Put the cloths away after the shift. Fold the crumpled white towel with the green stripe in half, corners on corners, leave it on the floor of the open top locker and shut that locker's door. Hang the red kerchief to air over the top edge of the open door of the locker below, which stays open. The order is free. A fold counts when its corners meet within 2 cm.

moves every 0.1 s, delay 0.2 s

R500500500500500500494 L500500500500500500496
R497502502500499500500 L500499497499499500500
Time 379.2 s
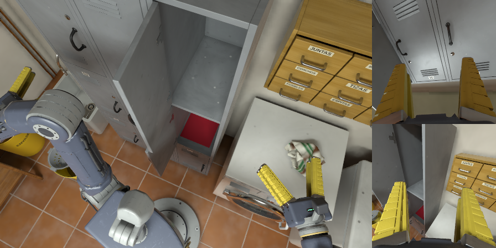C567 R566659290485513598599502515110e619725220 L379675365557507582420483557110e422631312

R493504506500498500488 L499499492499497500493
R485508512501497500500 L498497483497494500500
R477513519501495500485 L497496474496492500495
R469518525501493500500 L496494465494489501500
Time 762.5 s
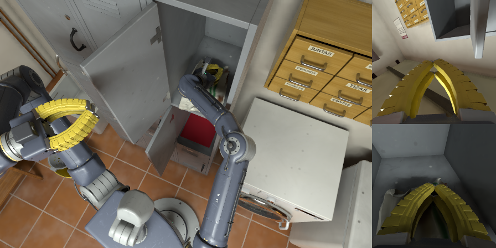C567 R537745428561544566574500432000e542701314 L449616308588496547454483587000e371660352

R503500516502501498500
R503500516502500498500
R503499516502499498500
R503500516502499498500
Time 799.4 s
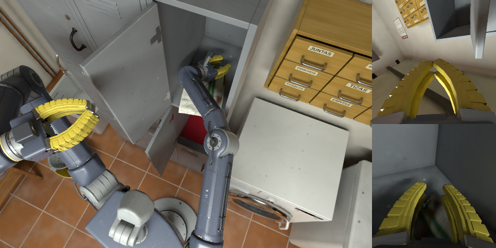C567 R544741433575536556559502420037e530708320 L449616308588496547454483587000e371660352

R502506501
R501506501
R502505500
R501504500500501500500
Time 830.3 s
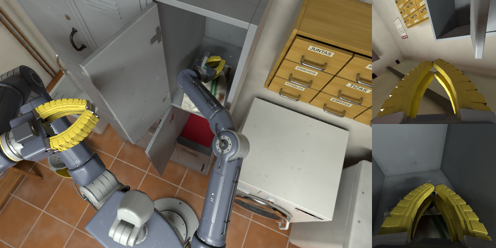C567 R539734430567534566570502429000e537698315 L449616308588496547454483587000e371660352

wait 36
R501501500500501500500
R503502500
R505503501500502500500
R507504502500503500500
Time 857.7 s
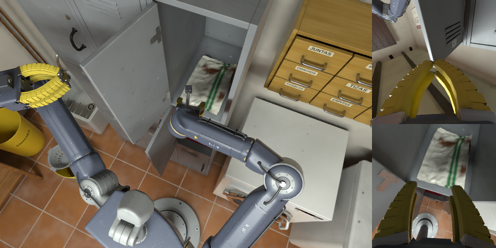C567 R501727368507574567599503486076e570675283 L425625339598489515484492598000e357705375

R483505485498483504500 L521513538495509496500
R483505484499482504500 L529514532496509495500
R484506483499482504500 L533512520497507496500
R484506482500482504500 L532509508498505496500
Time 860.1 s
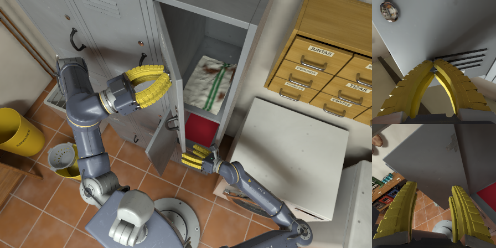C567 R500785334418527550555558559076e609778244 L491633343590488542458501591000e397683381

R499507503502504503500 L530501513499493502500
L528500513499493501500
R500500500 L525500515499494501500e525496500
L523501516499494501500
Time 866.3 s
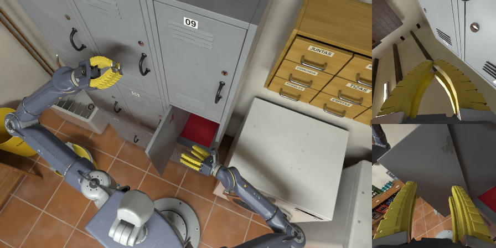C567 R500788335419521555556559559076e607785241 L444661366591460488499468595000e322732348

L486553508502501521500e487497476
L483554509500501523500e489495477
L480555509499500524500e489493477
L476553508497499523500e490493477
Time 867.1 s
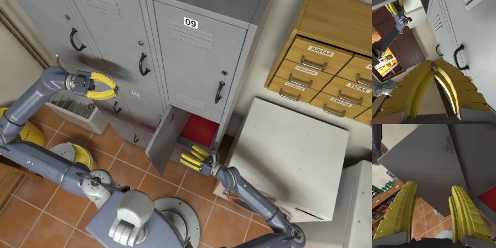C567 R499788335419521555556559559076e607785241 L429705372597518486519473594000e312728327

L471535502494497517500e496493484
L473530502494497516500e497493487
L476526501494497514500e498494489
L479522500494497512500e498495491
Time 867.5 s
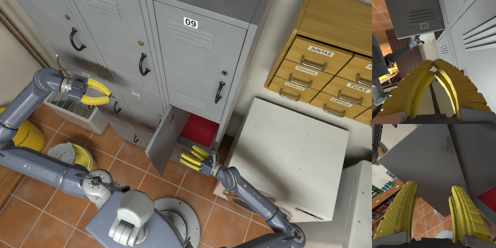C567 R499788335419521555556559559076e607785241 L416722374590541487520487597000e309726320

L481517499495497510500e498496492
L485513499496498508500e499496494
L490509499498499506500e499497496
L494505500499499503500
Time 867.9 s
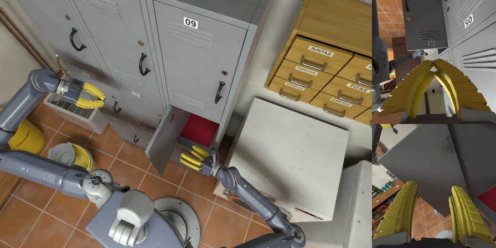C567 R499788335419521555556559559076e607785241 L408730374583554487517498599000e308724316

L498502500
hold
hold
hold
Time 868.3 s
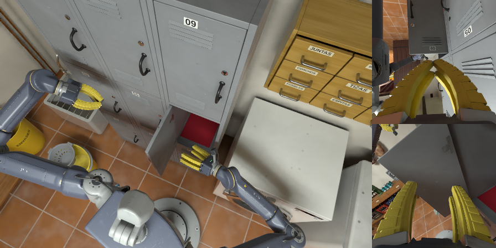C567 R499788335419521555556559559076e607785241 L405732374581557487516500599000e308724315

R499500500
R498500500501499501500
R496500499502499502500e500499501
R494499499502499503500e499500502
R492497499503499505500e498503502
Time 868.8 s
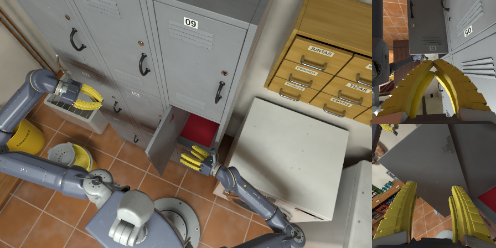C567 R499788335419520555555559559076e607785241 L405732374581557487516500599000e308723315

R491497500504499507500e496507502
R490497500504499507500e495508503
R490498502504500508500e495509503
R491499504505502509500e494509503
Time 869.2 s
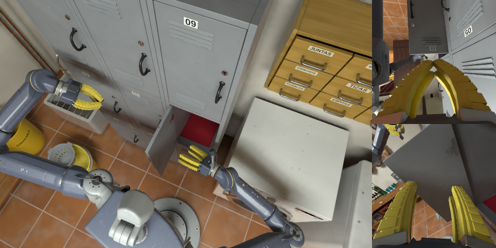C567 R496787335417511555549560563076e606787242 L406732374581557487516500599000e308723315

R494500507505505509500e493511503
R496503509504507508500e493512503
R498507512503509507500e492512504
R501513514502511505500e492512504
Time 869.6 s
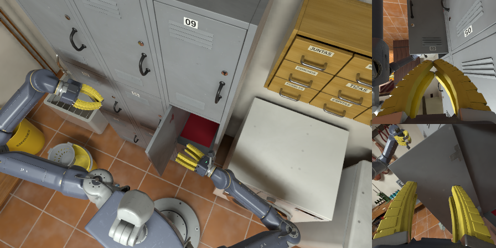C567 R492786337419497558545561565076e603791244 L406732374581557487516500599000e308723315

R503519516500513503500e492512504
R504526516499514501500e491511504
R506532516497515498500e491511504
R507536513495515495500e492510503
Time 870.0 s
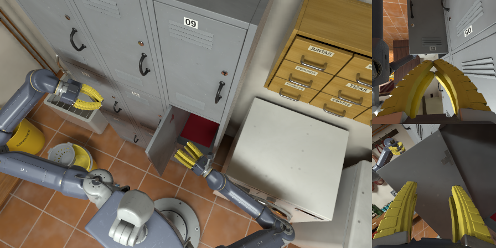C567 R493793343430491571551563559076e599796246 L406732374581557487516500599000e308723315

R507540510493514493500e492509504
R506542507492512491500e492509504
R505543504491510490500e493508503
R504542501491508490500e493507503
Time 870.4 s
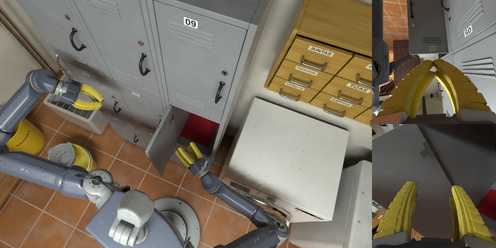C567 R496808348445501584566562542076e596801247 L405732374581557487516500599000e308723315

R504539499491507490500e494506503
R503534496492505490500e495505503
R502528496493504492500e496504502
R502522496494503493500e497503502
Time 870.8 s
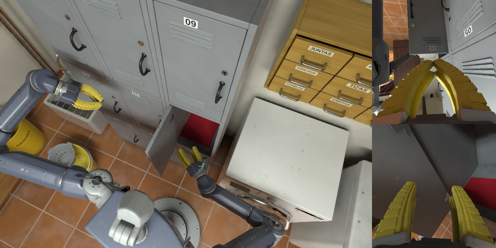C567 R497826349457519588578556527076e593804247 L406732374581557487516500599000e308723315

R501515497496501495500
R500507498
R500502500
hold
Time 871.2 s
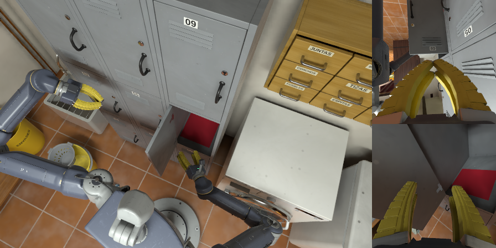C567 R498834347461529587584551521076e592805248 L406732374581557487516500599000e308723315

hold
R501503503499502499500
R502506507498503497500
R504512512496505495500
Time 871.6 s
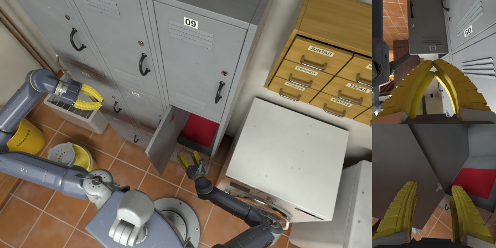C567 R498834347462530588584550519076e592805248 L406732374581557487516500599000e308724315

R507516518495508493503
R508521522494510491500
R509524526492511489500
R509525527492512489500
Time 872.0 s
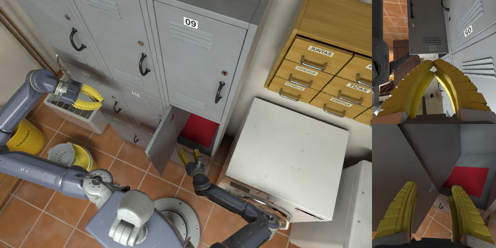C567 R501841355474538589590543507076e588806256 L406732374581557487516500599000e308723315

R509525527492512489500
R509525526492512489500
R510525526492512488500
R510526527492511489500
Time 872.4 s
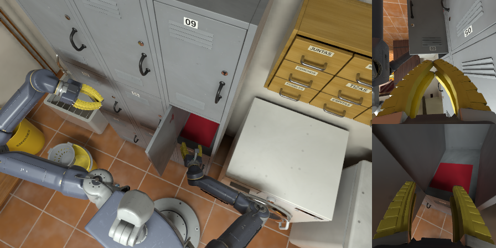C567 R505852366496551586595528488080e578809267 L406732374581557487516500599000e308723315

R510526528493511490500
R510528530493510492500
R510531531494508493500
R512533533494507494500
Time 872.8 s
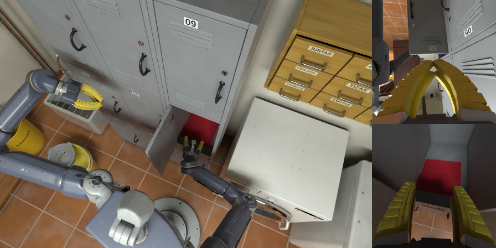C567 R509863378517559579595512471080e565811278 L406732374581557487516500599000e308723315

R512534533495506496500e468497525
R510530530496505497500e469496523
R509526525497505497500e471497520
R506519518497503498500e476498514
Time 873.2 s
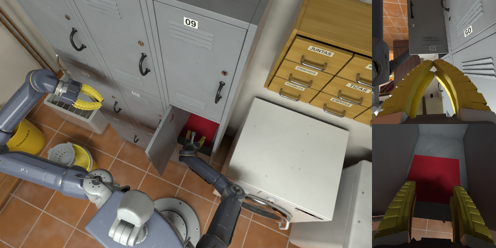C567 R514877392528563572592503462080e552811288 L406732374581557487516500599000e308723315

R504512512498502499500e484498509
R502505506
hold
hold
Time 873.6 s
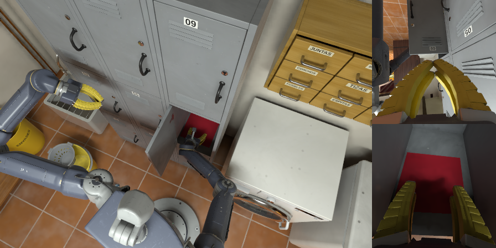C567 R516883397532565569591500458080e545810293 L406732374581557487516500599000e308723315

hold
R500503500
R500506501
R499508501
R499510501
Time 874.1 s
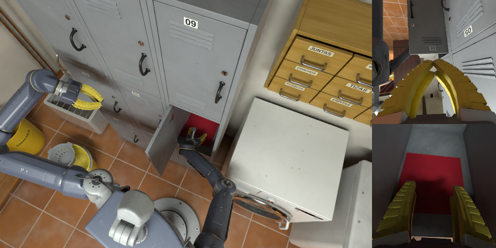C567 R516883397532565569591500458080e544810293 L406732374581557487516500599000e308723315

R500511501
R500511501
R499509501
R499507501
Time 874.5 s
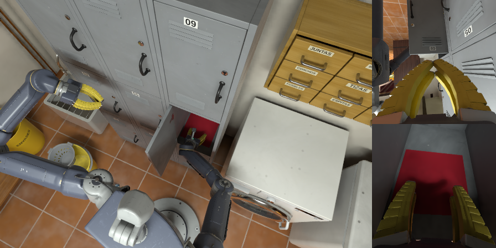C567 R516887398532565569591500458080e541811293 L406732374581557487516500599000e308723315

hold
hold
hold
R500501500
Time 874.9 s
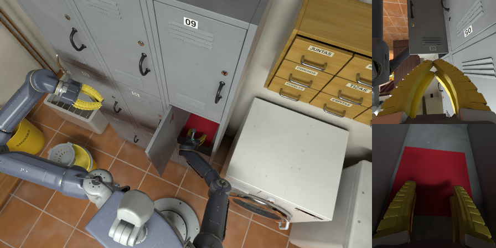C567 R516890398532565569591500458080e539812293 L406732374581557487516500599000e308723315

hold
R500502500
R501502500
R500503499
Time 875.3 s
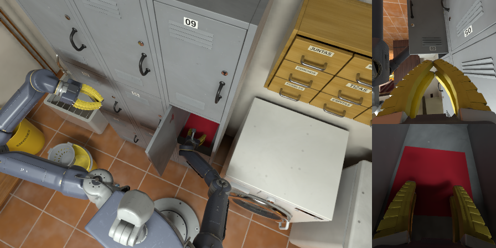C567 R516890398532565569591500458080e539812293 L405732374581557487516500599000e308723315

R500503500
hold
hold
hold
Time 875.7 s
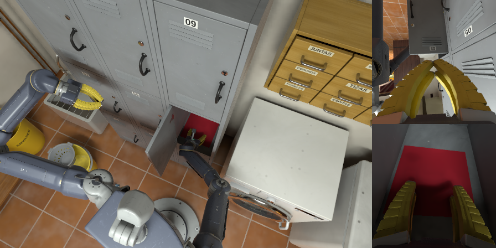C567 R516891398532564569591500458080e538812293 L405732374581557487516500599000e308723315

R500502498
R500503497
R501503494
R501503491
R501503489
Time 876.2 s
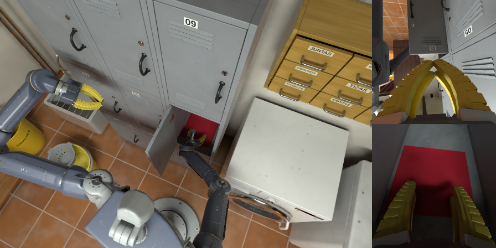C567 R516891398532564570591500458080e539812293 L405732374581557487516500599000e308724315

R500502488
R500502487500499500500
R500502488
R499503488
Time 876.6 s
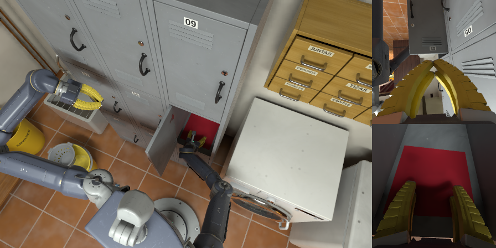C567 R516891393532564570591500459080e543814289 L405732374581557487516500599000e308724315

R498503488
R497502487
R496502488
R496503488
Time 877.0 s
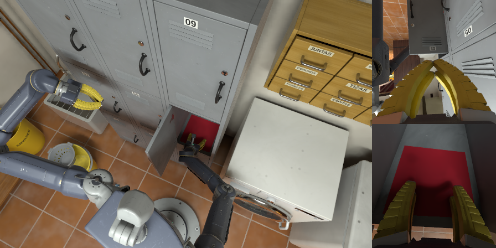C567 R515891389531564570591500459080e546816286 L405732374581557487516500599000e308724315

R496502488
R497502488
R496502488
R497502489
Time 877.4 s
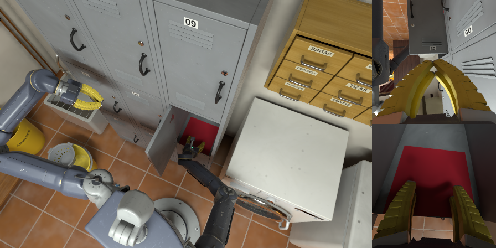C567 R513891384531564570591500459080e547818283 L406732374581557487516500599000e308724315

R497502491
R498502493
R498502495
hold
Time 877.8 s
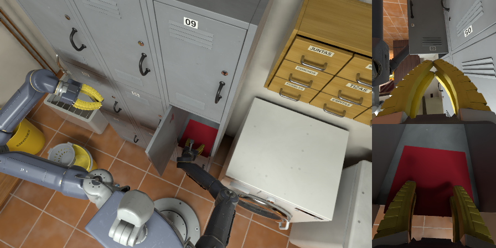C567 R512891380531564570591500459080e548819281 L405732374581557487516500599000e308724315

hold
hold
R500500499
R500498499500501500500
R500493499501501501500
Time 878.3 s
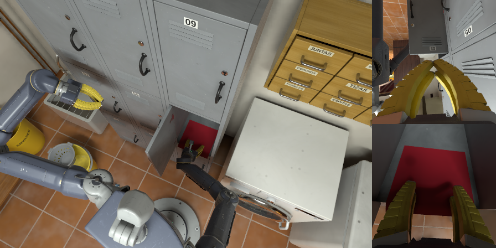C567 R512891379531564570591500459080e549820280 L405732374581557487516500599000e308723315

R499489499502501501490
R498487498502502502492
R498488497503504504483
R497489494506506506500
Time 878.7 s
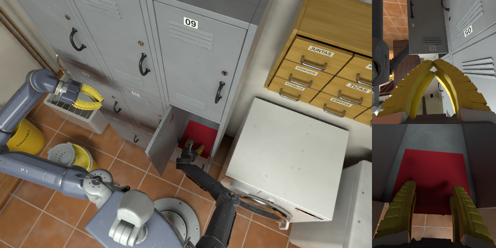C567 R511887378532564571590502457080e550820279 L406732374581557487516500599000e308723315

R497493492508507508474
R495495490509509510500
R495497489509510512475
R495497488510510512500
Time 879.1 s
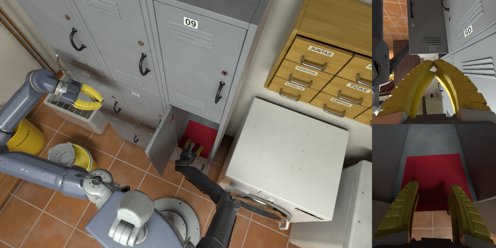C567 R510883375532560573584517449058e550824273 L406732374581557487516500599000e308724315

R495498488511510512489
R494498488511511512500
R495498488510511512489e491513482
R495499488510510512500
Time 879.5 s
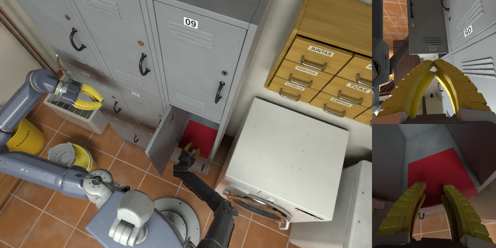C567 R507882370533555577571540442037e547831264 L405732374581557487516500599000e308724315

R495499489511510513500
R494500489511510513500
R495502490511510513500
R496505491511509513500
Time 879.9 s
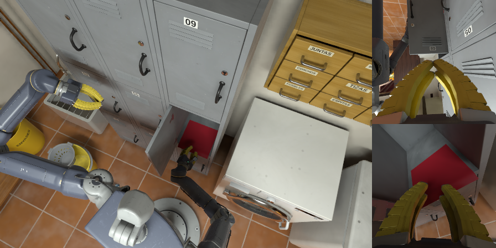C567 R505882365535549580552560440030e542836256 L405732374581557487516500599000e308724315

R497507492511508513500
R497509493511508513500
R497511494511508513500
R497511494511507514500e490506490
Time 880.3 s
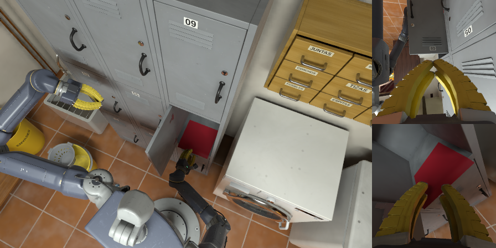C567 R504885362537543583532578446030e537841249 L406732374581557487516500599000e308724315

R497511494511507514500
R498511495511507513500
R498511495510507512500
R500511498509506511500
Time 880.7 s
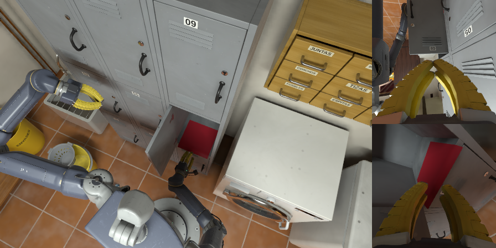C567 R502889360538536585510590457030e532843245 L406732374581557487516500599000e308723315

R501510501508505509500
R501509505507503507500
R503508507506502505500
R504507508504502504500
